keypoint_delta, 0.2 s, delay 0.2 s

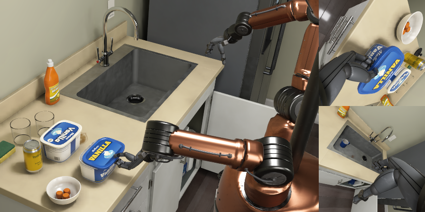R 293 793 1605, 0 100 0, -64 0 77, 81, tips 13 -10 103, 18 89 104, 3 90 105, -11 90 102. L -88 1036 1226, -92 -6 39, 11 -99 10, 0, tips 15 -40 101, 18 -52 103, 4 -50 100, -11 -63 102. Camera 1138, 4 55 84, 100 -7 0

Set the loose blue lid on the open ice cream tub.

L500500499t500500500r500500500
